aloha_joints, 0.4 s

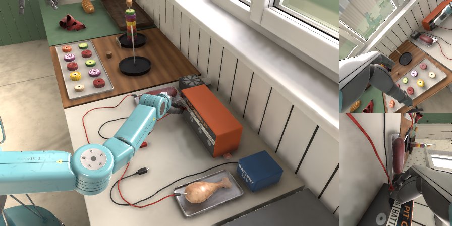R joints 92 17 -79 63 71 -29 -60, 775 -27 51, 76 -2 -64, 3 100 0, 0, tips 17 37 123, 16 59 125, 6 45 63. L joints 45 98 25 117 105 -99 31, 396 405 336, 0 0 -100, -100 0 0, 96, tips 15 12 123, 21 -106 124, 4 -106 125. Torso joints 132. Base. Camera 410 -749 731, 31 69 -65, 91 -41 0
[0.787, 1.719, 0.436, 2.047, 1.825, -1.735, 0.542, 1.00, 0.015, 0.012, 0.123, 0.021, -0.106, 0.124, 0.004, -0.106, 0.125, 1.609, 0.299, -1.383, 1.095, 1.247, -0.511, -1.044, 0.00, 0.017, 0.037, 0.123, 0.016, 0.059, 0.125, 0.006, 0.045, 0.063, 0.132, 0.000, 0.000, 0.000]

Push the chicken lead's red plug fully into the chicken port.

[0.787, 1.719, 0.436, 2.047, 1.825, -1.735, 0.542, 1.00, 0.015, 0.012, 0.123, 0.021, -0.106, 0.124, 0.004, -0.106, 0.125, 1.608, 0.305, -1.386, 1.124, 1.170, -0.515, -0.965, 0.02, 0.017, 0.036, 0.123, 0.017, 0.060, 0.125, 0.006, 0.045, 0.063, 0.132, 0.000, 0.000, 0.000]
